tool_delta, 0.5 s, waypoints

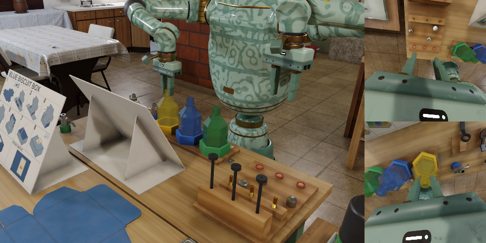R -54 412 1180, 0 100 0, -70 1 72, 26. L 262 282 798, -1 100 0, -63 -1 78, 44. Base. Camera 590, 0 42 91, 100 -1 0

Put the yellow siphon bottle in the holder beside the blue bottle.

R500500501500500500490 L500500500 B500500500
